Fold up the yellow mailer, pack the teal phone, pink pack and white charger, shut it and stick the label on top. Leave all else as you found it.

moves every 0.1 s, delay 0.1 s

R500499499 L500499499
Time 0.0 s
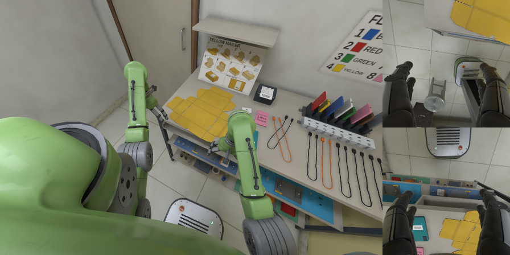C555 R542649316500600500406500534126t518426647i518574647m482574647r482426647e553612244 L450638364500600500594500465126t518574647i518426647m482426647r482574647e459603293 E521555

R500497499 L500497499
R500492499e500493500 L500492499e500493500
R501486498e500486500 L501485498e500486500
R501479499e500480500 L501478498e500480500
R500473499e500475501 L500473498e500477501
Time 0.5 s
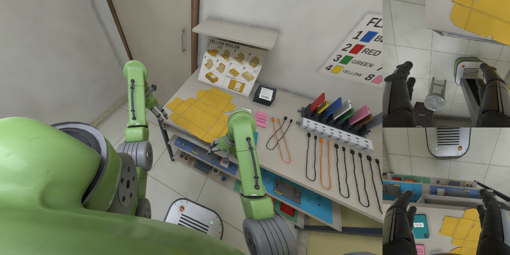C555 R542648316500600500406500534126t518426647i518574647m482574647r482426647e553612244 L451638364500600500594500465126t518574647i518426647m482426647r482574647e459603293 E521555

R500474499e500475501 L500473499e500476502
R500476498e500477500 L501476499e500477501
R501479499e500479500 L500478499e500478500
R501478499e500479500 L500478499e500479500
R500478499e500478500 L500477499e500479501
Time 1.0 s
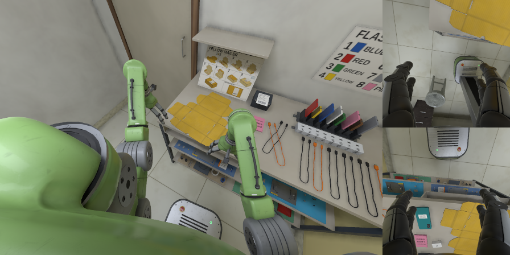C555 R542648316500600500406500534126t518426647i518574647m482574647r482426647e553612244 L450637364500600500594500465126t518574647i518426647m482426647r482574647e459603293 E521555

R500478499e500479500 L501478499e500479500
R500479498e500479500 L500478498e500479500
R501479498e500480500 L500479498e500479500
R500481499e500482500 L500481499e500480500
R500487499e501486500 L501487499e501486499
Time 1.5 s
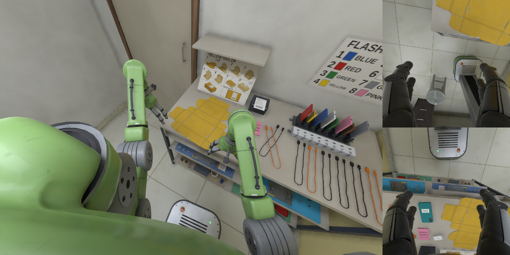C555 R542648316500600500406500534126t518426647i518574647m482574647r482426647e553612244 L450637364500600500594500465126t518574647i518426647m482426647r482574647e459603293 E521555

hold
hold
hold
hold
hold
B501503499
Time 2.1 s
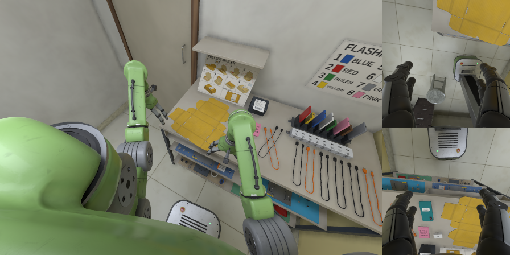C555 R542649316500600500406500534126t518426647i518574647m482574647r482426647e553611244 L451638364500600500594500465126t518574647i518426647m482426647r482574647e459602293 E521555

B505510497
B510519495
B514529492
B518538490
B522545488
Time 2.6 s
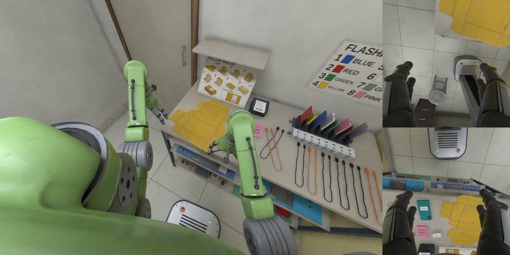C555 R541649317500600500406499534126t518426647i518574647m482574647r482426647e551611246 L450637365499600500594501465126t518574647i518426647m482426647r482574647e457602295 E521555

B525550487
B527555485
B528557484
B528556485
B528555485
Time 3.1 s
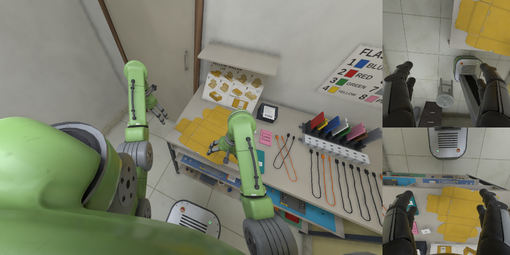C555 R542649316500600500406500534126t518426647i518574647m482574647r482426647e553611244 L451638365500600500594500465126t518574647i518426647m482426647r482574647e459602293 E521555

B526552486
B524548487
B520541489
B516533491
B511524494
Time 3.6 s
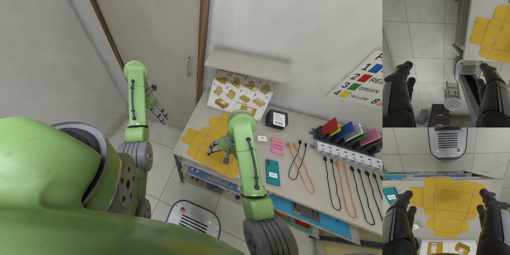C556 R542649315500600500406500534126t518426647i518574647m482574647r482426647e554611242 L451638364500600500594500465126t518574647i518426647m482426647r482574647e460602291 E521555

B507514496
R503499496
hold
hold
hold
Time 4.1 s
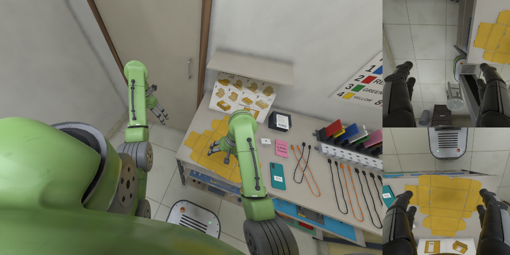C555 R542648315500600500406500534126t518426647i518574647m482574647r482426647e554611243 L451637364500600500594500465126t518574647i518426647m482426647r482574647e460602292 E521555

hold
hold
hold
hold
hold
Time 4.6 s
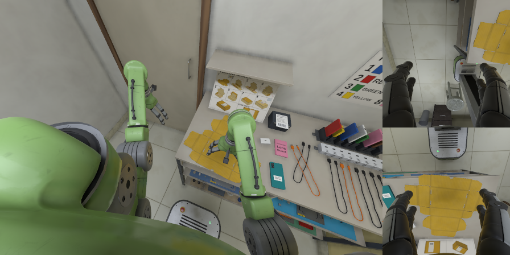C555 R542649316500600500406500534126t518426647i518574647m482574647r482426647e553611243 L451638364500600500594500465126t518574647i518426647m482426647r482574647e459602293 E521555

hold
E488500
E463501
E436502
E421503
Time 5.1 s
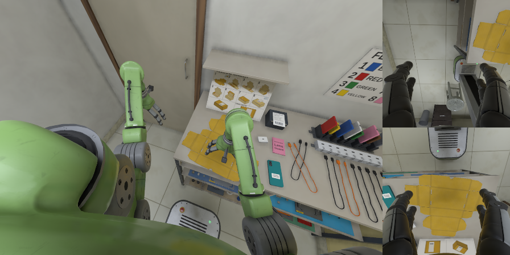C555 R538648318500600500404500529126t518426647i518574647m482574647r482426647e552611246 L444637362500600500595500470126t518574647i518426647m482426647r482574647e456602291 E519555

E429502
E454501
hold
hold
hold
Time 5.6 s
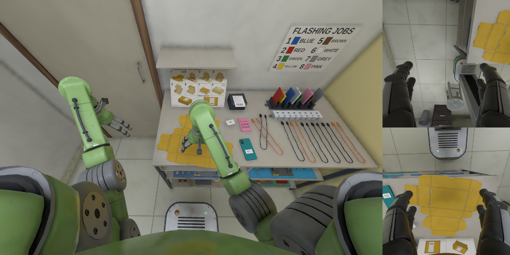C556 R510648324500600500400500498126t518426647i518574647m482574647r482426647e547611261 L408637337500600500600500501126t518574647i518426647m482426647r482574647e441602273 E501556

hold
hold
hold
R515511508499514499500t500504500i500496500m500496500r500504500 L515513508499513499500t500496500i500504500m500504500r500496500
R528522518498527499500t500509500i500491500m500491500r500509500e502512508 L529528518498527499500t500490500i500510500m500510500r500490500e503508506
R534527522498532499500t500512500i500488500m500488500r500511500 L535534523498533499500t500488500i500512500m500512500r500488500
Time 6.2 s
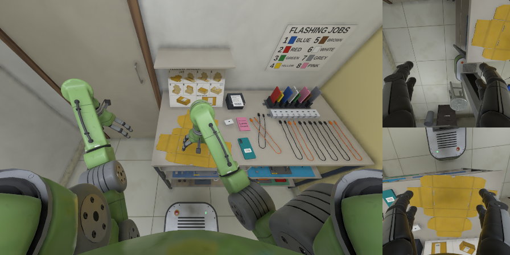C556 R514652327501600498401501511126t518429647i518571647m482571647r482429647e547611262 L411642339501600498599499489126t518571647i518429647m482429647r482571647e442603274 E500556

R535527523499533498500t500510500i500489500m500489500r500511500 L535533523499533498500t500490500i500511500m500511500r500489500
R535527522499533498500t500507500i500489500m500489500r500511500 L535533522499533498500t500493500i500511500m500511500r500489500
R534526521499533498500t500505500i500489500m500489500r500511500 L534533521499533498500t500495500i500511500m500511500r500489500
R533526520499533498500t500505500i500489500m500489500r500511500 L534533520499532498500t500495500i500511500m500511500r500489500
R534526521499532498500t500506500i500489500m500489500r500511500 L534533521499532498500t500494500i500511500m500511500r500489500
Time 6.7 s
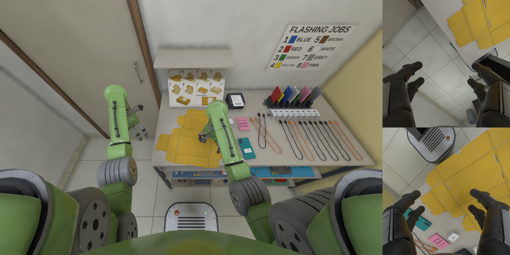C556 R531666339502600493425506566094t518443647i518553647m482553647r482447647e548616268 L429660351502600493575494434094t518557647i518447647m482447647r482553647e446611281 E500556

R534527521499532498500t500507500i500489500m500489500r500511500 L535533522499533498500t500493500i500511500m500511500r500489500
R534527522499533498500t500508500i500489500m500489500r500511500 L535533522499533498500t500492500i500511500m500511500r500489500
R534526522500533498500t500509500i500496500m500496500r500509500 L534533521500533498500t500491500i500505500m500505500r500495500
R534526521500533497500t500509500i500495500m500495500r500505500 L534533521500533498500t500491500i500505500m500505500r500495500
R534526521499533497500t500509500i500496500m500496500r500503500 L534533521499532498500t500491500i500504500m500504500r500496500
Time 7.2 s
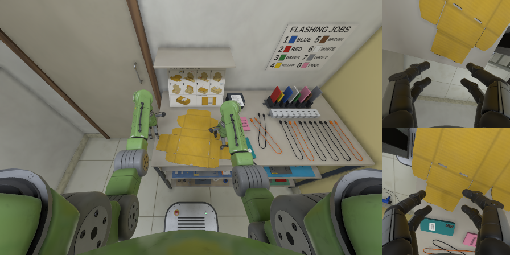C556 R548681351500599489476511597069t518455647i518540647m482540647r482462647e552618279 L447678363500599489523489403069t518545647i518460647m482460647r482540647e451618291 E500556

R531524520499530498500t500504500i500499500m500499500 L532530520499530498500t500496500i500502500m500502500r500498500
R520515512500519499500t500507499i500485497m500485497r500515497e508504515 L520518512500519499500t500492498i500516497m500516497r500485497e508497514
Rt500502500i500499500m500499500r500501500 L507506504501507499500t500498500i500501500m500501500r500499500
R500499498502501499500t500507499i500491499m500491499r500507499 L500499499502501499500t500492499i500509499m500509499r500491499
Rt500501500i500506501m500506501r500493501 Lt500500501i500493501m500493501r500506501
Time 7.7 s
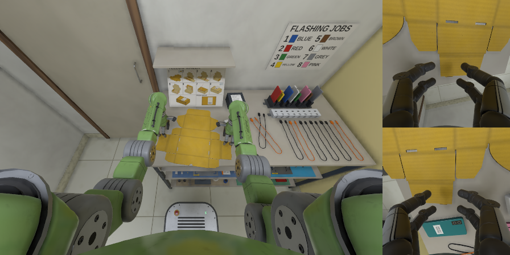C556 R558689357498599487512513598052t518463647i518532646m482532646r482469646e555618288 L457688370498599487488487402050t518536646i518469646m482469646r482531646e456618300 E500556

L499499497
Rt500498500
R500502500 L500502500
R498513497 L500513497i500499500m500499500
R496524494 L500525493
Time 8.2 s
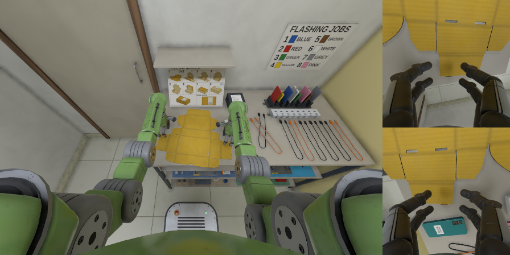C556 R559689358498599488512512599055t518464646i518536647m482536647r482464647e556619288 L457689370498599488488488401055t518535647i518464647m482464647r482535647e456618300 E500556

R496524494 L499525493
R497517496500500500500 L500518496500500500500
R496510495 L502510495
R494506494 L504506492
R495505493 L504505492
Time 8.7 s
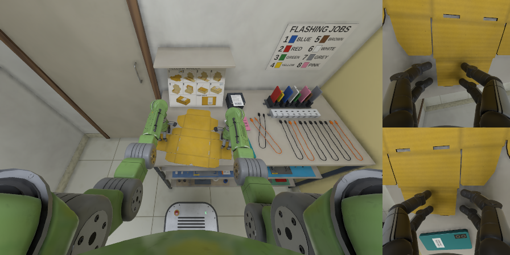C556 R557699356498599488512512599056t518464646i518536646m482536647r482464647e555622288 L457699368498599488489488401055t518535647i518464646m482464646r482536647e456621300 E500556

L502505494
Ri500499500m500499500
hold
Li500501501m500501501 B499500500
Ri500498501m500499501 B490500501
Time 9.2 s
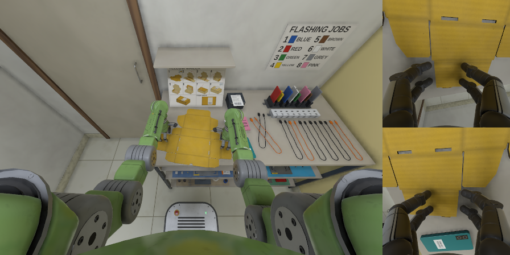C556 R556699356499599489512511599056t518464646i518537646m482537646r482464647e555623287 L458699368498599489489489401055t518535647i518464646m482464646r482536647e456622299 E500556

R499504496m500499501 B475501501
Rm500498501 B462501502
B458501502
Rm500495500 Li500504501m500504500 B464500502
Ri500496500m500496500 Li500505500m500504500 B480500501
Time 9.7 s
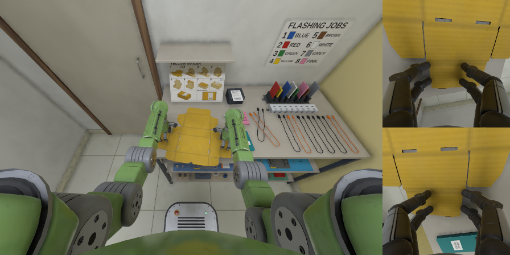C556 R556698355499599490512510599057t518464646i518537647m482537647r482464647e555623288 L458698367499600490488490401058t518536647i518462647m482462647r482536647e457623300 E500556

Ri500497500 Li500504500m500503500
Rm500501500 Lm500501500
Ri500501500 Li500499500m500499500
Rm500506501 Lm500494501
Ri500509502m500509502 Li500490502m500490502
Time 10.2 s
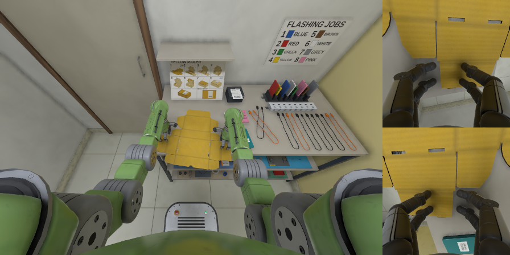C556 R556699355498599488512512599047t518464646i518527645m482528645r482464647e555623286 L458699367498599488488488401046t518536647i518473645m482473645r482536647e456622298 E500556

Ri500511502m500511502 Li500488502m500488502
Ri500511502m500510502 Li500489502m500489502
Ri500509501m500508501 Li500490501m500491501
Rm500508501 Lm500491501
R500501501500500500500i500509501 L500501501500500500500i500490501
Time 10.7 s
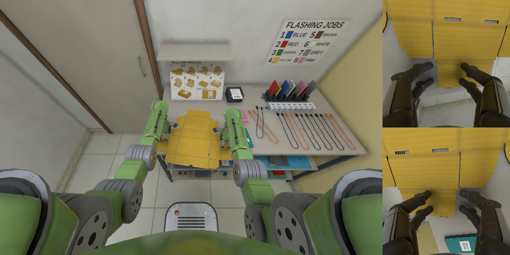C556 R556699356498599489512511599053t518464646i518534646m482534646r482464647e555623288 L458699368498599489488489401053t518536647i518466646m482466646r482536647e457622300 E500556

R496501501500497500500 L497501491500497500500
R491502500499494500500i500507501 L492502478499493500500m500493501
R487503498498491500500 L488503468498491500500i500497501
R486503497498490500500i500504501m500503501 L488504465498491500500i500501501m500501501
R489504497498493500500i500502501m500501501 L491504474498494500500i500503501m500505501
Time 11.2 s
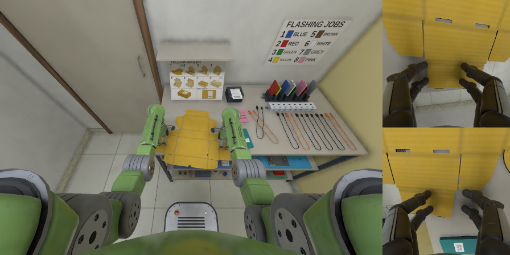C556 R552698356500599489503511599060t518464646i518540647m482540647r482464647e553623287 L455698359500599490498490401064t518536647i518456647m482455647r482536647e455626290 E500556

Ri500500501m500500501 L495504486497497500500i500506500m500507500
Ri500499501m500498501 Li500507500m500508500
Ri500498500m500498500 Li500508500m500509500
R499504497i500498500m500498500 L499504497i500508500m500508500
R503495500499502501500i500498500m500498500 L498497504498502500500i500508500m500508500
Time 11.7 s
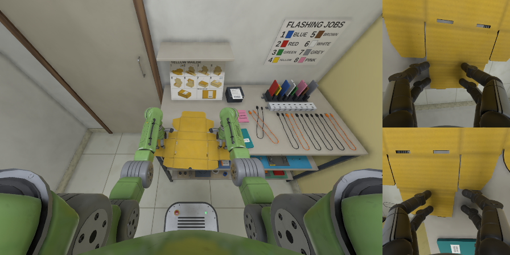C556 R551698357501599489499511599058t518464646i518539647m482539647r482464647e552623288 L453698355500599489502489401060t518536647i518460647m482460647r482536647e454628285 E500556

R509482506499505501500m500498500 L497487514498505500500i500507499m500506499
R510474517505501502500i500498500 L507478512500505498500i500503499m500502499
R506477525513493504500 L524477497501502494500i500499500m500498500
R503485526518487506500 L538485484502500489500i500497500m500497500
R502491526521485507500 L545492479503499486500
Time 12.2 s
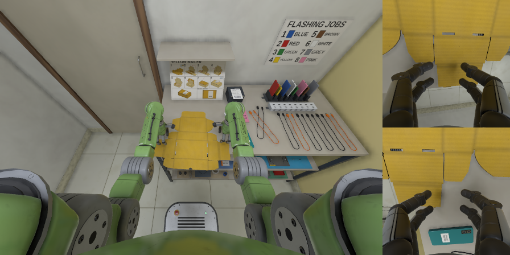C556 R554690365495600500495500600056t518464646i518537647m482537647r482464647e555621287 L460691357506599489496490401053t518536647i518466647m482466647r482536647e455625287 E500556

R501495527523485508500 L548498478503499484500
R500497528523484508500 L549501480503499483500
R501497529524484508500 L548502481503499483500
R501497529524485508500 L548502481503499484500
R501497529523485508500e505505497 L543506483502499487500e503512482
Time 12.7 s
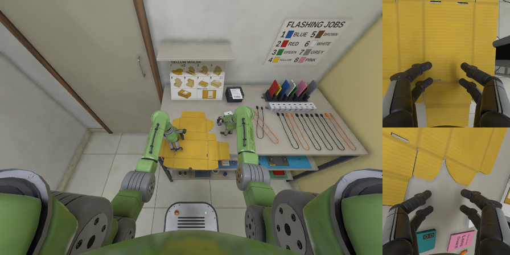C556 R553687382475590535471459586056t518464646i518537647m482537647r482464647e558626284 L486690348533594496496497400055t518536647i518464647m482464647r482536647e457628275 E500556

R501497528524484508500 L535511485501500492500
R501498528524484508500 L522510489501500496500
R500498529523485508500 L509504495
R493507525519489506500
R483519519513493504500
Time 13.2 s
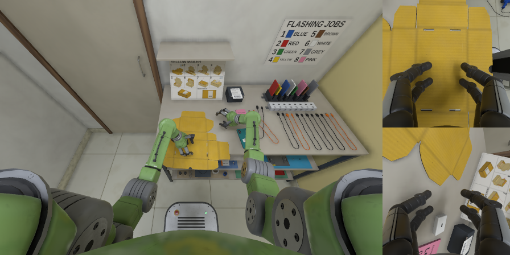C556 R552685399450565557460424552056t518464646i518536647m482537647r482464647e564628289 L499693343542591498496500400055t518536647i518464647m482464647r482536647e459632269 E500556

R483518511507496502500
R491507503
hold
hold
hold
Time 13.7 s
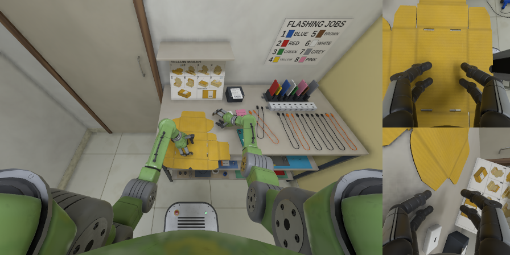C556 R547691402445559559460419543056t518464646i518536647m482537647r482464647e565628294 L499693343542591498496500400055t518536647i518464647m482464647r482536647e459632268 E500556

hold
hold
R498500499
R498499499
hold
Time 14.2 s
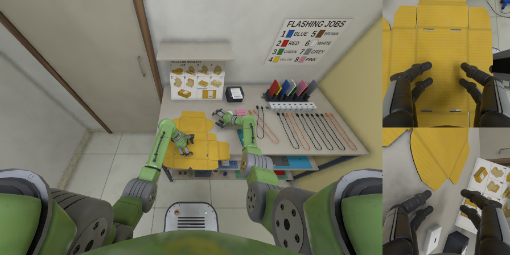C556 R546691402445559559460419543056t518464646i518536647m482537647r482464647e564628294 L499693343542591498496500400055t518536647i518464647m482464647r482536647e459632268 E500556

hold
L500499499
R499499498 L500501499
R496500497500499500500 L500505497
R495500497 L499508495501499500500
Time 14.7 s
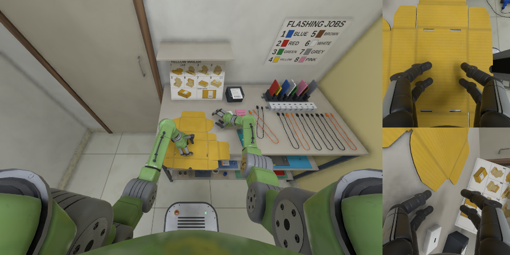C556 R546691402445559559460419543056t518464646i518536647m482537647r482464647e564628294 L499694343542591498496500400055t518536647i518464647m482464647r482536647e459632268 E500556

R496500498 L499508495504499499500
L500506495508499499500
L500503494512500499500
L499504494512500500500
L499504496508500500500
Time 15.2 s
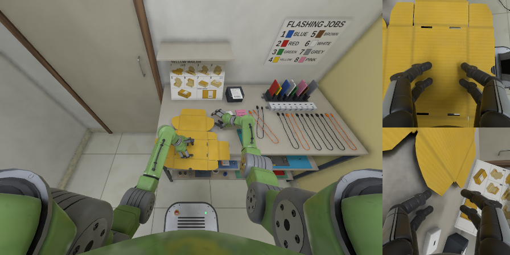C556 R545691402445559559460419543056t518464646i518536647m482537647r482464647e564628294 L499696342543590510497513401055t518536647i518464647m482464646r482535646e458635261 E500556

hold
hold
hold
Lr500501502
hold
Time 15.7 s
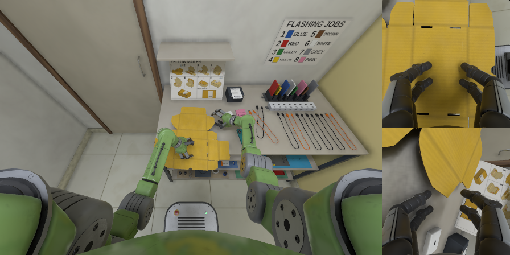C556 R545691402445559559460419543056t518464646i518536647m482537647r482464647e564628294 L499696342542589514497517402055t518536647i518464647m482464646r482536646e457635257 E500556

R500498499
Lm500501501
hold
hold
R487500500
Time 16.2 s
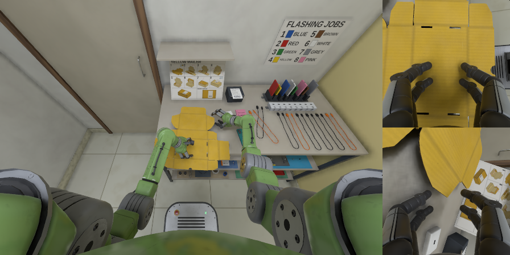C556 R545691402445559559460419543056t518464646i518536647m482537647r482464647e564628294 L499695342542589514497517402055t518536647i518464647m482464647r482536646e457635257 E500556

R475499501
R469499501
R471497501501499500500 L500506499499500499500r500501502
R480491497503493497500 L500507500495500500500
R491485494505487494500 L500508501490500500500m500499500
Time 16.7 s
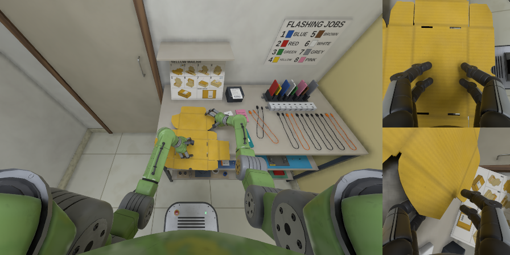C556 R533690402444559558459419542056t518464646i518536647m482537647r482464647e559629293 L499695342543590513497516401055t518536647i518464647m482464647r482536647e457635258 E500556

R496481494506485493500 L500509502487500500500r500501501
R497480494506485493500 L500510501487500500500
R497481491506484494500 L500509499492500500500
R497482488507483494500 L499508497496500500500
R497482485507483494500t500502501 L499508496r500499500
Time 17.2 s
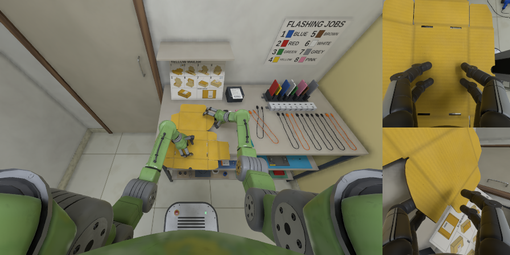C556 R530681397436560549440422517058t518463646i518536647m482537647r482464647e559628292 L499696343542591498497499400055t518536647i518464647m482466646r482538647e459632268 E500556

R497482485507484494500 Lm500497502
R497482486507484494500 Lm500496502
R497483486507483494500t500503500 Lr500499500
R497485485506483494500t500504499 Lm500496502r500499500
R498486484507483494500
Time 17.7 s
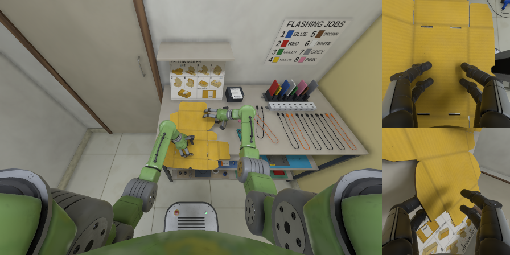C556 R529672390430561537431429487058t518463648i518536647m482537647r482464647e560628291 L499696343542591498497499400055t518536647i518464647m482465646r482537647e459632269 E500556

R499487483508483495500 Lr500498500
R499489482508484496500 Lm500495502
R500490482507484496500t500503499
R500490481507483496500 Lm500495502
R501490481508483496500 Lr500498500
